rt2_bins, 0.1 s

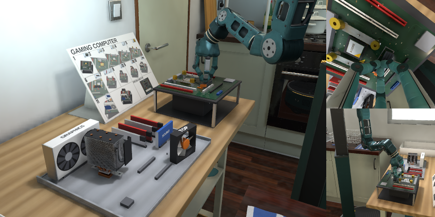R 260 -321 135, 3 0 -100, -83 55 -3, 0, tips 0 -8 151, 6 4 151, -7 4 151. Base. Camera 434 757 488, -1 -91 -41, -100 1 0

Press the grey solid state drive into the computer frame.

0 128 128 130 128 128 128 255 128 128 128 128 128 128 128 128 128 128 128 128
